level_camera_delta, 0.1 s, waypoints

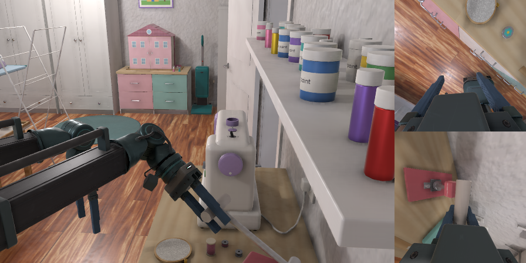R 46 431 633, 67 60 -44, 51 -80 -33, 26. L -285 525 784, 0 100 0, 64 0 -76, 80. Camera 672, 0 34 94, 100 0 0

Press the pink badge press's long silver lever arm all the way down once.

R491530506511500516498 L501501500
